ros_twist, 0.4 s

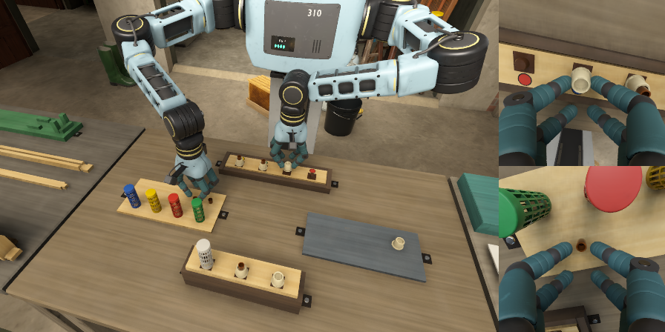R 499 -186 33, 0 0 -100, -22 -98 0, 18, tips 19 -17 131, 19 17 131, -19 18 131, -19 -18 131. L 348 26 55, 0 0 -100, 18 -98 0, 16, tips 19 15 131, 19 -17 131, -19 -13 130, -19 14 130. Base. Camera 946 75 598, -70 -19 -69, -25 97 -1

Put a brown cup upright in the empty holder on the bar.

right_twist: {linear: {x: 0.000, y: -0.001, z: -0.007}, angular: {x: 0.00, y: 0.00, z: 0.00}}
right_gripper: {position: 0.000}
right_thumb: {thumb_x: 0.000, thumb_y: 0.015, thumb_z: 0.000}
right_index: {index_x: 0.000, index_y: -0.008, index_z: 0.000}
right_middle: {middle_x: 0.000, middle_y: -0.013, middle_z: 0.000}
right_ring: {ring_x: 0.000, ring_y: 0.013, ring_z: 0.000}
left_twist: {linear: {x: 0.000, y: -0.002, z: -0.020}, angular: {x: 0.00, y: 0.00, z: 0.00}}
left_gripper: {position: 0.001}
left_thumb: {thumb_x: 0.000, thumb_y: 0.000, thumb_z: 0.000}
left_index: {index_x: 0.000, index_y: 0.000, index_z: 0.000}
left_middle: {middle_x: 0.000, middle_y: 0.000, middle_z: 0.000}
left_ring: {ring_x: 0.000, ring_y: 0.000, ring_z: 0.000}
cmd_vel: {linear: {x: 0.000, y: 0.000}, angular: {z: 0.000}}
